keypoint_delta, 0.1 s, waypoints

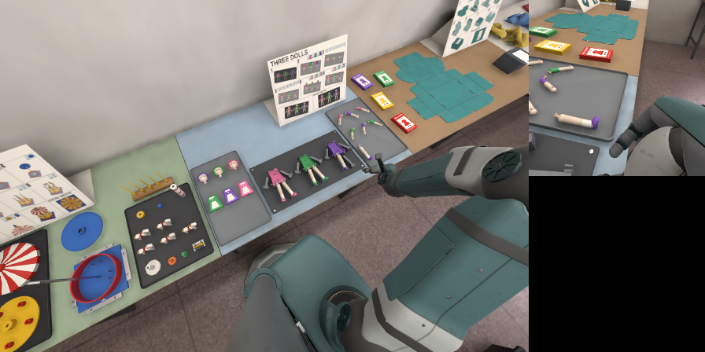R 435 710 349, -30 83 46, 94 17 31, 13, tips 15 27 125, 15 66 125, 6 44 74. Base. Head 53 66. Camera 1601, 0 91 41, 100 0 0

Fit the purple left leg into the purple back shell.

R500500501503501500494500498t500500500i500500500m500500500 B583501511 E496498
